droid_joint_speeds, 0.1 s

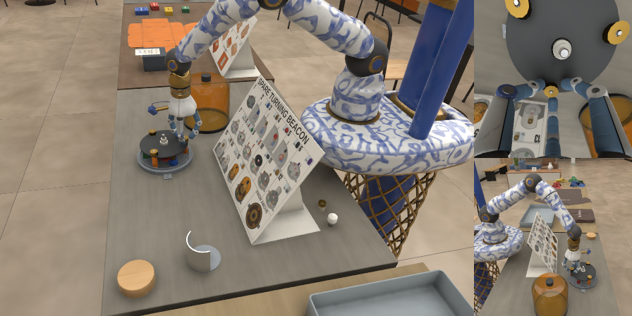R joints -2 53 -24 90 27 44 74, 559 -124 76, -1 0 -100, -29 -96 0, 31, tips 0 -23 147, 21 12 147, -21 12 147. Torso joints 582. Base. Camera 635 848 722, -20 -77 -60, -97 23 4

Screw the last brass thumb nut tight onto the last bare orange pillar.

[0.27, -0.07, 0.44, -0.01, -0.56, -0.10, -1.63, 0.78, 0.000, 0.000, 0.000, 0.000, 0.000, 0.000, 0.000, 0.000, 0.000, 0.000, 0.000, 0.000, 0.00]
